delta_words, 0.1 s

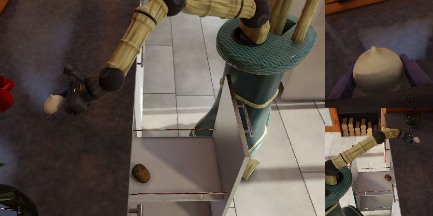R -337 722 640, -87 50 -7, -8 0 100, 73. Camera 1218, 1 75 66, 100 -1 0

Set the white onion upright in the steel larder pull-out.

R right 55 up 5 away 2 ccw 3 close 5
